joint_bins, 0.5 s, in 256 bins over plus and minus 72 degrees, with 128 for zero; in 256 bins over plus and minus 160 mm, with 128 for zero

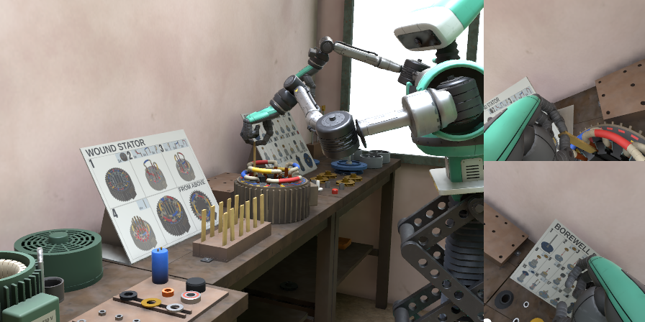R joints 143 83 -117 96 83 -80 27, 501 -473 1064, -12 3 -99, 96 -26 -12, 12, tips 18 28 107, 17 67 107, 7 43 74, -10 40 65, -22 39 59. L joints 78 9 -65 86 25 -94 65, 598 -44 959, 11 3 -99, -99 -9 -12, 0, tips 18 -37 106, 19 -52 108, 7 -45 64, -10 -42 57, -22 -41 52. Torso joints 220. Base. Camera 260 1711 1250, 21 -96 -18, -98 -21 1

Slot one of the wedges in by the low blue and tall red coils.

128 128 128 128 128 128 128 32 128 128 128 128 128 128 128 128 128 128 128 128 128 128 128 126 128 127 128 126 130 129 0 128 128 128 128 128 128 128 128 128 128 128 128 128 128 128 128 128 128 128
